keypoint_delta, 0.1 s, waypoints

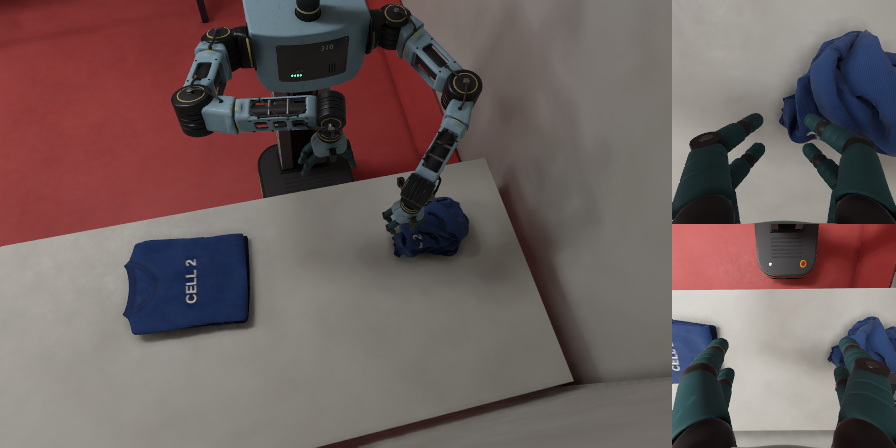R 30 1047 600, 0 100 0, 97 0 22, 112, tips 19 -66 131, 19 66 131, -19 66 131, -19 -66 131. L 252 1215 499, 0 100 1, 97 0 22, 42, tips 19 29 132, 19 -30 132, -19 -30 132, -19 29 132. Base. Camera 1362, 5 93 38, 100 -5 0

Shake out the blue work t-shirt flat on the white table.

Rt500500500i500500500m500500500r500500500 L498530496496501495505501498t500499500i500502500m500502500r500498500 B500500500
